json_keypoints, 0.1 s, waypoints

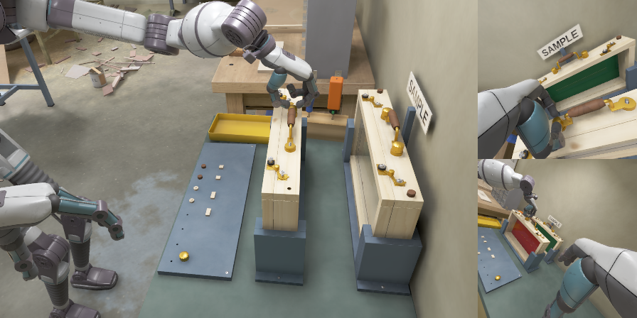R 618 -515 348, 25 15 -96, 84 46 30, 119, tips 21 -14 152, 30 130 154, 6 130 155. L 931 40 271, 0 1 -100, -98 -22 0, 4, tips 24 -41 133, 27 -75 135, 8 -54 93. Base. Camera 952 -829 783, -16 77 -62, 99 15 -6
{"right": {"points": [588.0, -533.1, 462.3, 560.4, -547.1, 327.1, 676.6, -482.8, 368.2], "thumb": [21.3, -13.6, 151.9], "index": [29.9, 129.6, 153.6], "middle": [5.7, 130.3, 154.5]}, "left": {"points": [931.0, 39.2, 391.3, 919.1, 37.4, 271.3, 942.2, 42.6, 271.3], "thumb": [24.2, -40.6, 132.8], "index": [26.6, -75.3, 134.9], "middle": [8.5, -54.1, 92.6]}, "base": [0.0, 0.0, 0.000]}

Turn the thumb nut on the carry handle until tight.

{"right": {"points": [589.5, -534.2, 460.5, 561.6, -548.3, 325.3, 677.9, -484.0, 366.2], "thumb": [21.2, -13.5, 151.9]}, "left": {"points": [932.9, 39.7, 385.3, 921.8, 44.9, 265.4, 942.5, 36.1, 265.2], "thumb": [24.3, -42.2, 133.8], "index": [26.2, -75.1, 135.8], "middle": [8.4, -54.9, 92.7]}, "base": [0.4, 0.3, 0.000]}
